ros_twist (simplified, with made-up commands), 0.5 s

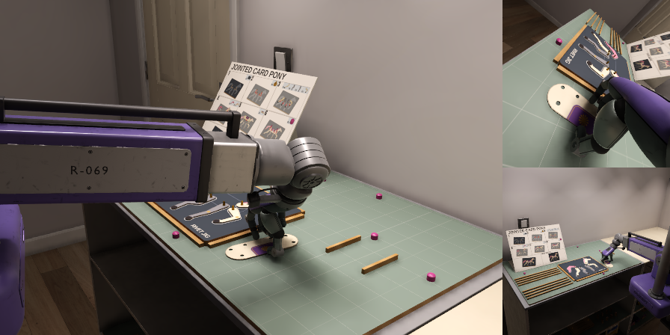R 558 86 9, 0 -2 -100, -4 100 -2, 24, tips 17 17 107, 16 79 105, 7 34 82, -8 30 74, -17 31 65. Base. Camera 206 -639 452, 39 86 -33, 91 -41 0

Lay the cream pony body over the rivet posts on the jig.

twist: {linear: {x: 0.002, y: 0.001, z: 0.020}, angular: {x: 0.00, y: 0.00, z: 0.00}}
gripper: {position: 0.008}
thumb: {thumb_x: 0.000, thumb_y: 0.000, thumb_z: 0.000}
index: {index_x: 0.000, index_y: 0.000, index_z: 0.000}
middle: {middle_x: 0.000, middle_y: -0.003, middle_z: -0.013}
ring: {ring_x: 0.001, ring_y: -0.003, ring_z: -0.011}
little: {little_x: 0.000, little_y: -0.001, little_z: -0.009}
cmd_vel: {linear: {x: 0.000, y: 0.000}, angular: {z: 0.000}}
